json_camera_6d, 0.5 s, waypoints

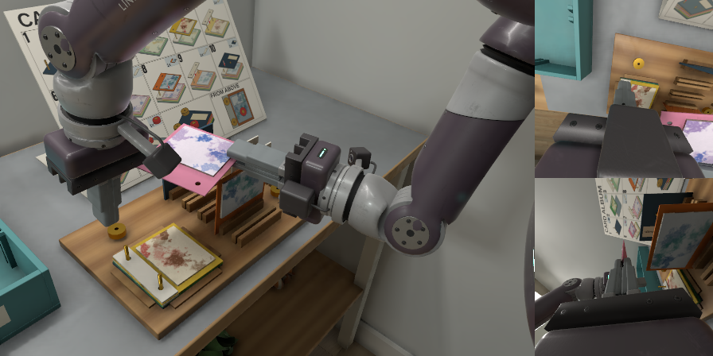R -34 -30 541, -88 -34 33, -1 71 70, 4. L -197 41 520, -18 74 65, 66 -40 64, 0. Base. Camera 450, 7 -81 -59
{"right": {"position": [-0.034, -0.030, 0.541], "rotation": [0.475, -0.615, 0.629, -0.012, 0.710, 0.704], "gripper": 0.004}, "left": {"position": [-0.197, 0.041, 0.520], "rotation": [-0.732, -0.542, 0.412, 0.656, -0.399, 0.640], "gripper": 0.000}, "base": [0.000, 0.000, 0.000]}

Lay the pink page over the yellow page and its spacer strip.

{"right": {"position": [-0.056, 0.074, 0.523], "rotation": [0.634, -0.412, 0.655, -0.067, 0.814, 0.577], "gripper": 0.000}, "left": {"position": [-0.197, 0.041, 0.520], "rotation": [-0.732, -0.542, 0.412, 0.656, -0.399, 0.640], "gripper": 0.000}, "base": [0.000, 0.000, 0.000]}
